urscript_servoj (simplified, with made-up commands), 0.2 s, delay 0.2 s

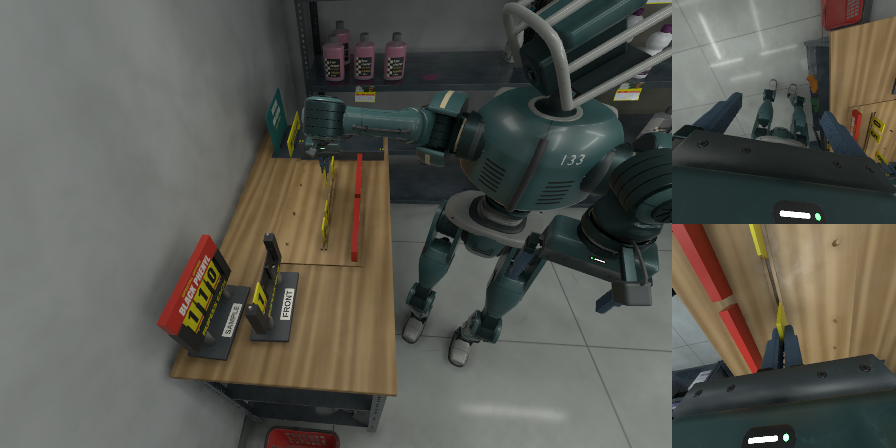R joints 115 33 99 119 81 60 7, 63 -574 156, -1 -1 -100, 42 -91 1, 4. L joints 128 26 -99 93 -55 96 -113, 409 79 419, 0 0 -100, 0 -100 0, 110. Torso joints 481. Base. Camera 772 -80 863, -54 -36 -76, -50 87 -5
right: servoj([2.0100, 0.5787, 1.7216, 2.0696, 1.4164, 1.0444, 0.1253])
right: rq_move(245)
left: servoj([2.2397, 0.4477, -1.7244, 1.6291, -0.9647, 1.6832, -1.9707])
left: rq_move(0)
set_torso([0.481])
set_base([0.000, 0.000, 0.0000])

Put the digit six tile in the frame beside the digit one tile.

right: servoj([2.0099, 0.2682, 1.6928, 2.0830, 1.2985, 1.1598, 0.4286])
right: rq_move(255)
set_base([0.000, 0.000, -0.0001])
